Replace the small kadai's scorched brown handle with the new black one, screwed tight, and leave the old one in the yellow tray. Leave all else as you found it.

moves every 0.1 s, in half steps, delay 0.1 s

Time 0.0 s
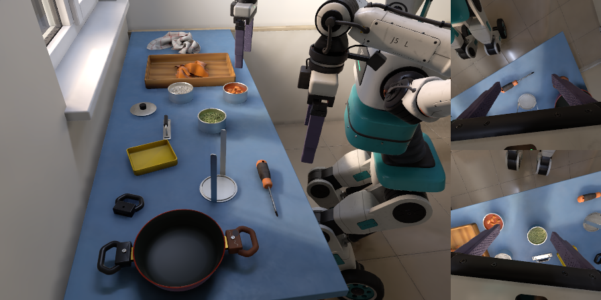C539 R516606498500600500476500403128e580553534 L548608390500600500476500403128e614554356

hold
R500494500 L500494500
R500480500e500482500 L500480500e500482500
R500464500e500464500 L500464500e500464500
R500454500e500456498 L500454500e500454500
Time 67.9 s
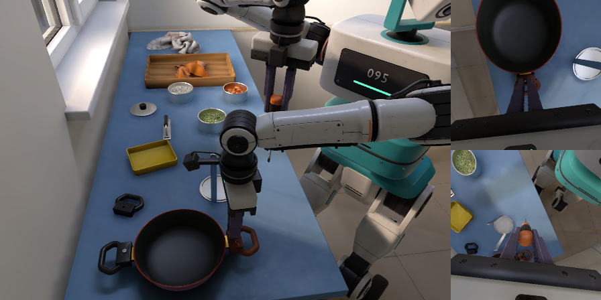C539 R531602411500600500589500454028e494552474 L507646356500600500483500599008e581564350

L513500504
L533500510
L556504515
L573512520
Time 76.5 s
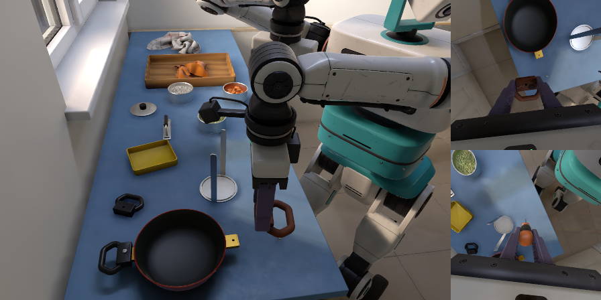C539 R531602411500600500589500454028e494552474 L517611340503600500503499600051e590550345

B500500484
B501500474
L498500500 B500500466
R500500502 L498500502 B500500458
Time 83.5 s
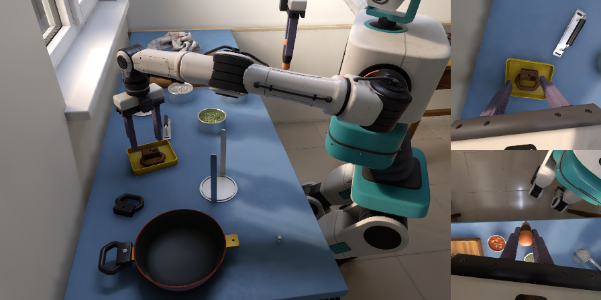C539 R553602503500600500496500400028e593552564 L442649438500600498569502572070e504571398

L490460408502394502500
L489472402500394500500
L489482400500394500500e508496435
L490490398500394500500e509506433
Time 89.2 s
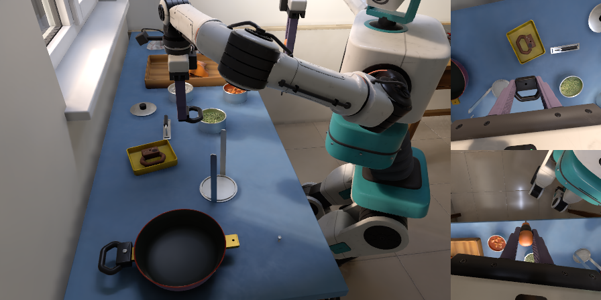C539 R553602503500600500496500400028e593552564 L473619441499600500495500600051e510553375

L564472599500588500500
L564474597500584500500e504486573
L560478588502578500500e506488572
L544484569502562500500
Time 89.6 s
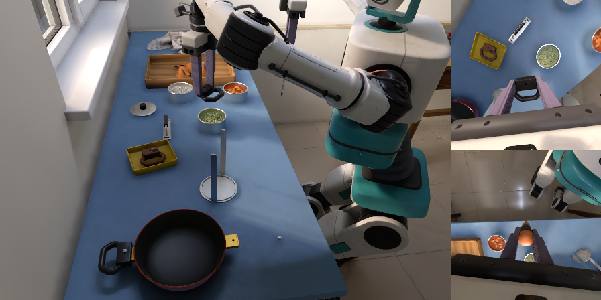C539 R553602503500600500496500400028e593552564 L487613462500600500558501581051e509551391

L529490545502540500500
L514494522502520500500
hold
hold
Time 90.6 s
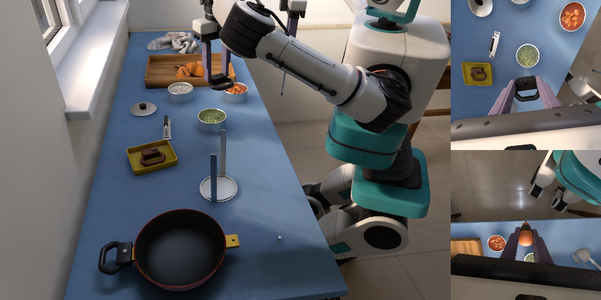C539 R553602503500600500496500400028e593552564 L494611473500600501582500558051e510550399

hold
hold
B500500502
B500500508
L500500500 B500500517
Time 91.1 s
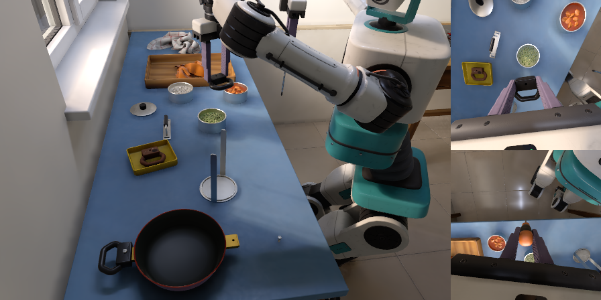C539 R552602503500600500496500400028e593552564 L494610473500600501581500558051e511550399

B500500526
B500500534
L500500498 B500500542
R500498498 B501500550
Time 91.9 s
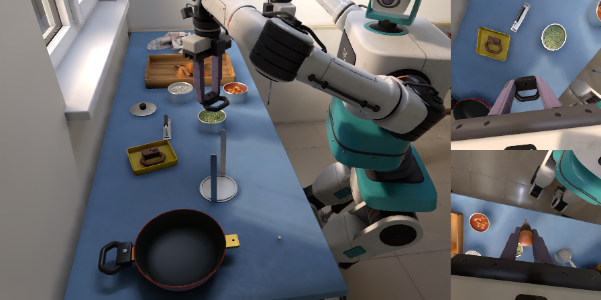C539 R538602484501600500523500403028e564552555 L490611440499600501563500577051e523550375

L500500498 B501500576
B501500579
B500500581
B500500582
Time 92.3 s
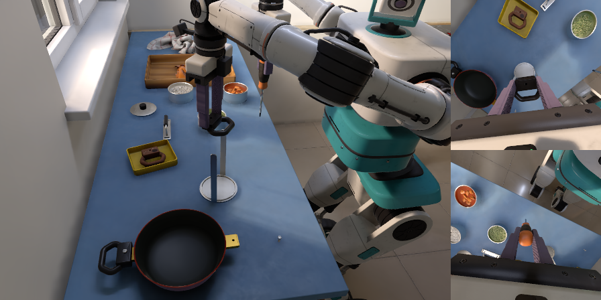C539 R529602465501600500545500411028e539552541 L493611410499600501544500590051e540550356

B500500581
L500500500500498498500 B501500580
B501500577
B500500574
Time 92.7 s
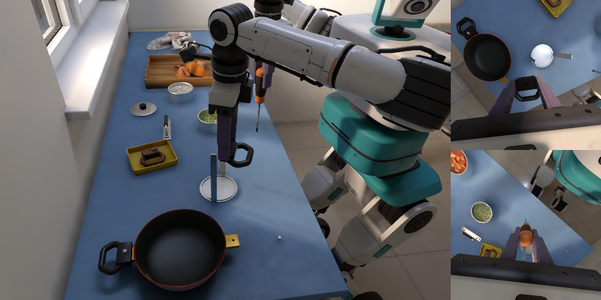C539 R526602444501600500565500424028e516552519 L504611382500600501519499598051e563550341

B500500571
B500500566
B501500560
L498498502 B501500553
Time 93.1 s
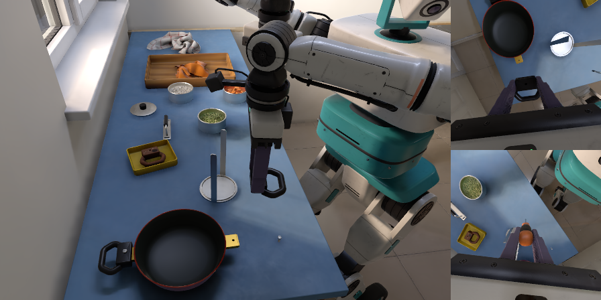C539 R527602425500600500580500440028e501552496 L519611360500600501498499600051e586550332

B500500546
L500500502498502500500 B500500538
R500498502 B500500530
B500500521
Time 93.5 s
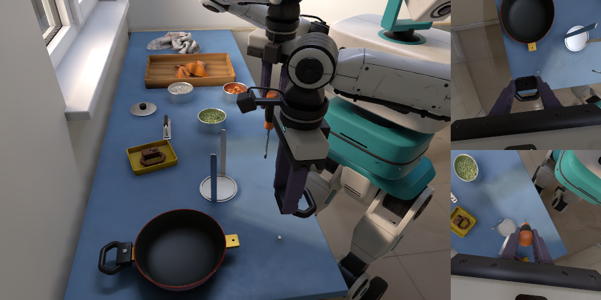C539 R530602414500600500587500451028e495552479 L530611348499600500486500599051e601550329

L498498500 B500500512
R500500502 L498498502
hold
hold
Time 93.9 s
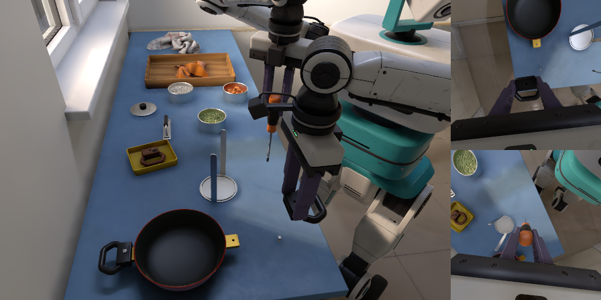C539 R530602411500600500589500453028e493552474 L533611346499600500483500599051e606550329

hold
L495516505
L488538513
L480568522
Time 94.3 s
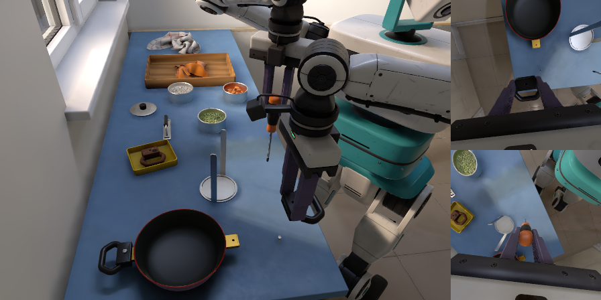C539 R531602412500600500588500453028e493552475 L532613347500600500483500599051e605550329

L473590530
L466604533
L462608534
L459604529
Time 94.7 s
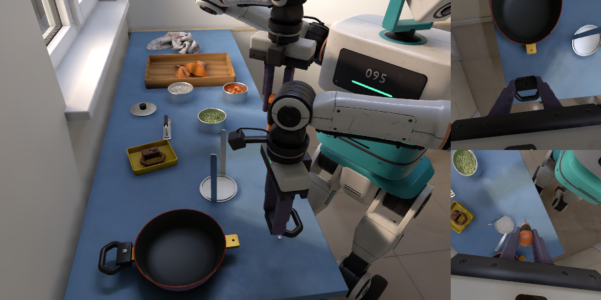C539 R530602412500600500588500453028e493552474 L526633353500600500483500599051e598558330

L458594523
L462570514
L469544506
L480520500
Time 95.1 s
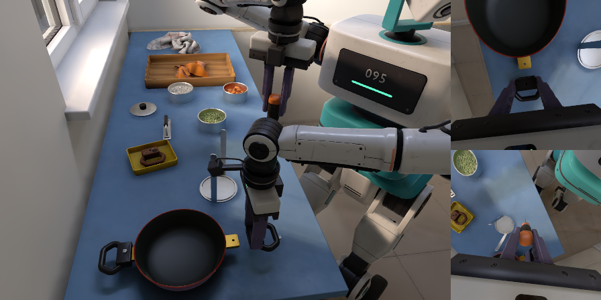C539 R530602412500600500588500453028e493552474 L517651357500600500483500599051e589570336

L489506498500500500500
hold
hold
hold
L498498500
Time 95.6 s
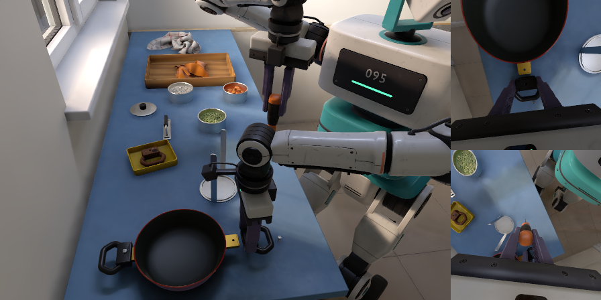C539 R530602412500600500588500453028e493552474 L515653357500600500483500599051e586572338

L494498501
L490498500
L487498498
L485498499
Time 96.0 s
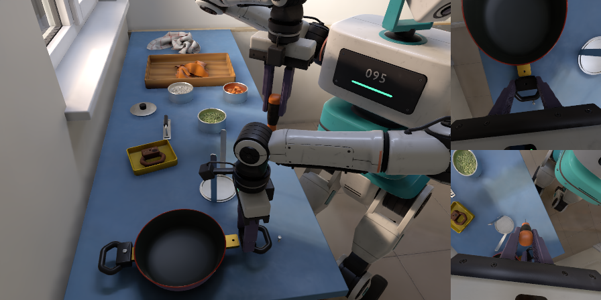C539 R530602412500600500588500453028e493552474 L513652357500600500483500599051e585572339

L486500501500502502500
L492500500
L495498497
L498498498
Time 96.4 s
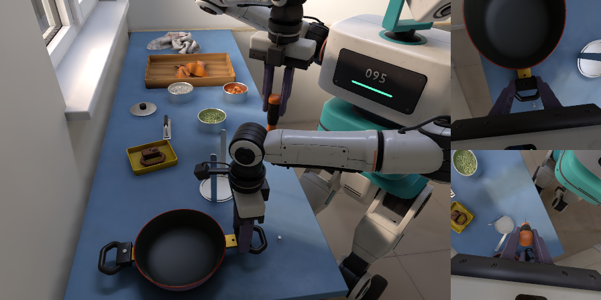C539 R530602412500600500588500453028e493552474 L511652357499600500484500599051e584573340

hold
hold
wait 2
L496500499
L491500498
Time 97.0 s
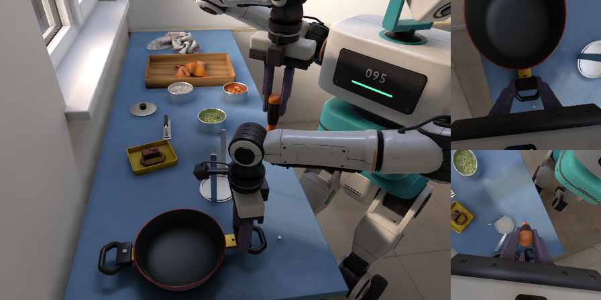C539 R530602412500600500588500453028e493552474 L511652357499600500484500599051e584573340

L485500499
L481498498
L483498497
L487500498500500500515
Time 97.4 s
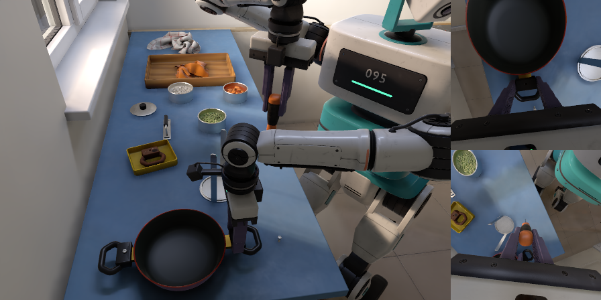C539 R530602412500600500588500453028e493552474 L508652356499600500484500599051e582574343

L494500499
hold
hold
hold
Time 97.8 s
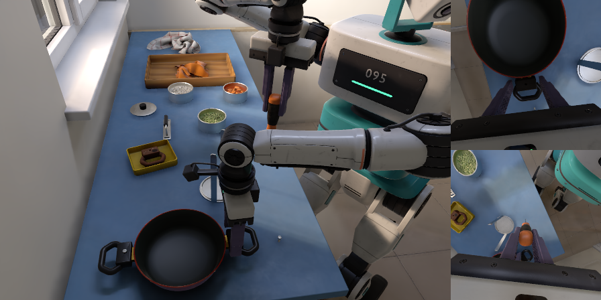C539 R530602412500600500588500453028e493552474 L506652356500600500484500599066e580575345

hold
L502490500
L506480501
L524466508
L547460513
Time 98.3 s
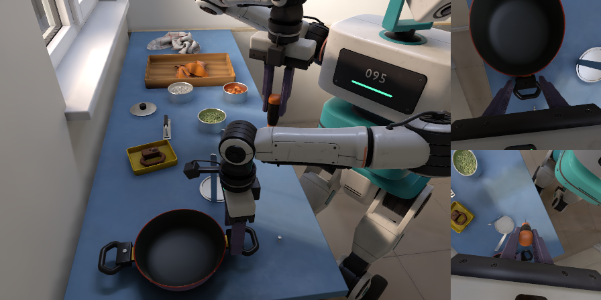C539 R530602412500600500588500453028e493552474 L507650356499600500484500599066e581574344

L575468520
L597488528500500500464e564458443
L599514527
L586536524
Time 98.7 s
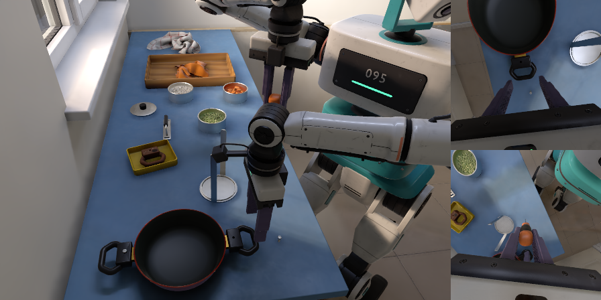C539 R530602412501600500588499453028e493552475 L522644361498600500484500599066e592565334

L558544515
L530536508
L513522504
L504510501
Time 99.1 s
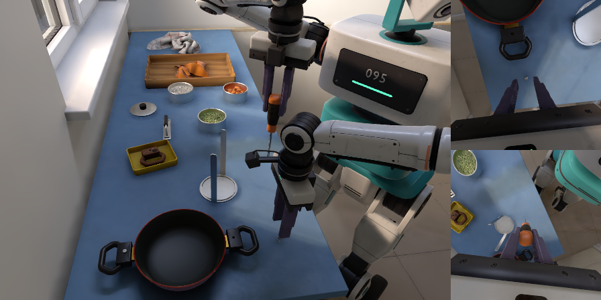C539 R530602412500600500588500453028e493552475 L535652364499600500484500599030e599565328

hold
hold
hold
L500506500500500498500
L500514500
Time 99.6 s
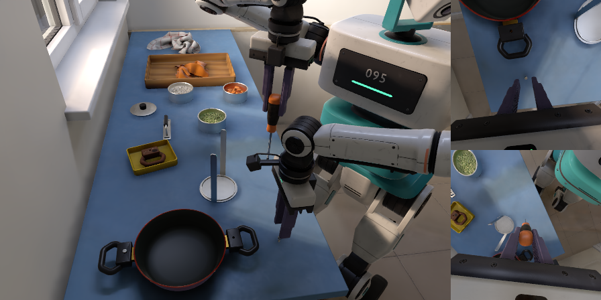C539 R530602412500600500588500453028e493552474 L535653364499600500484500599030e599566328

L500524500
L498532500
L498532500
L500526500
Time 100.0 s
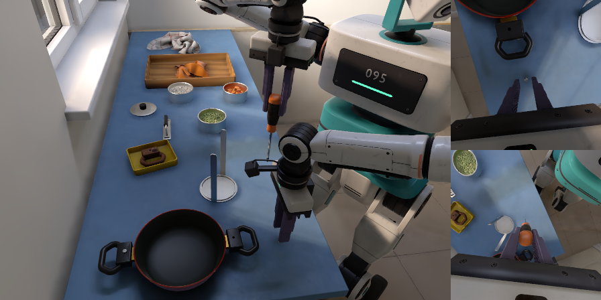C539 R530602412500600500588500453028e493552474 L535658364500600500484500599030e597569328

L500516500
L500510500
hold
hold
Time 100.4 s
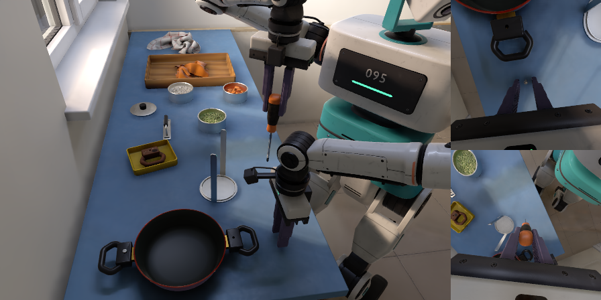C539 R530602412500600500588500453028e493552474 L535662364500600500484500599030e596571328

L500498500500498500477
hold
hold
hold
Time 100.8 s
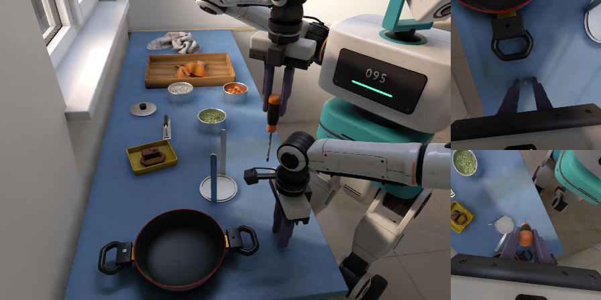C539 R530602412500600500588500453028e493552474 L535662364500600500483500599022e596571328

hold
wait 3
L500492500
L496482499
L487460496
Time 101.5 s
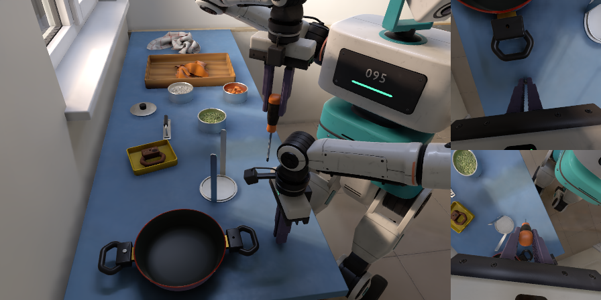C539 R530602412500600500588500453028e493552474 L535661364500600500483500599008e597570328

L476444494
L457436488
L440438483
L422452479
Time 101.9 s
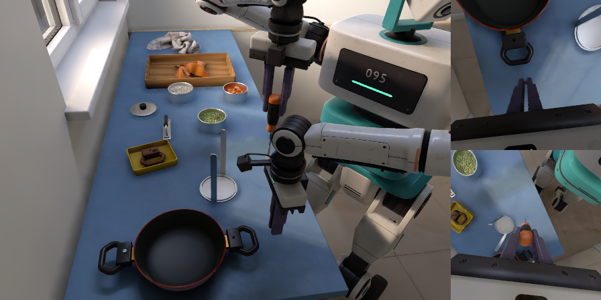C539 R531602412500600500588500453028e493552474 L530650363500600500483500599008e595566330

L416468476
L422488479
L435506482
L457514488
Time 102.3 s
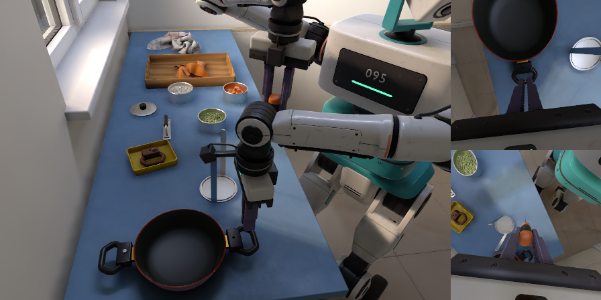C539 R530602412500600500588500453028e493552474 L513643358501600500483500599008e585568340

L478516492
hold
hold
L500502500
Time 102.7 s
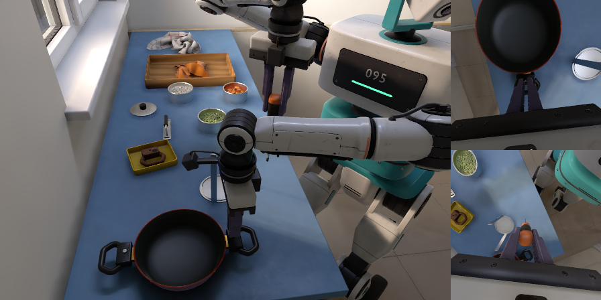C539 R530602412500600500588500453028e493552474 L507645356501600500483500599008e581572345

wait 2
L500500500
hold
L500502500
L500506500
